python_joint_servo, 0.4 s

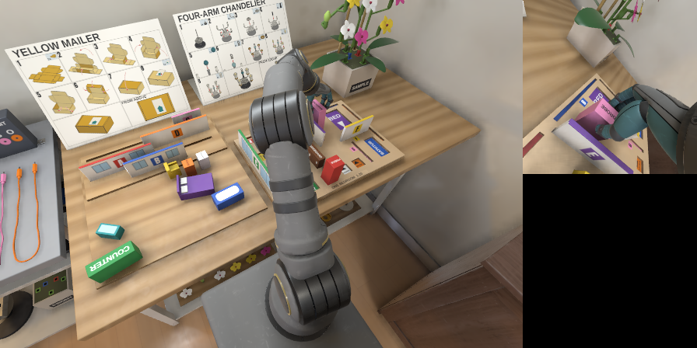R joints 8 40 -31 76 -22 51 73, 491 -342 91, -3 -6 -100, -2 -100 6, 23, tips 13 20 104, 18 56 106, 3 57 105. Torso joints 449. Base. Camera 5 123 613, 53 -28 -80, -48 -88 0
arm.servo_j([0.133, 0.693, -0.532, 1.332, -0.382, 0.891, 1.282])
arm.gripper.move(0.023)
arm.move_thumb(0.013, 0.020, 0.104)
arm.move_index(0.018, 0.056, 0.106)
arm.move_middle(0.003, 0.057, 0.105)
torso.move(0.449)
base.move(0.000, 0.000, 0.000)

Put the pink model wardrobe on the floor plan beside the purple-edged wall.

arm.servo_j([0.198, 0.681, -0.492, 1.327, -0.318, 0.876, 1.224])
arm.gripper.move(0.008)
arm.move_thumb(0.014, 0.035, 0.100)
arm.move_index(0.017, 0.045, 0.103)
arm.move_middle(0.003, 0.053, 0.104)
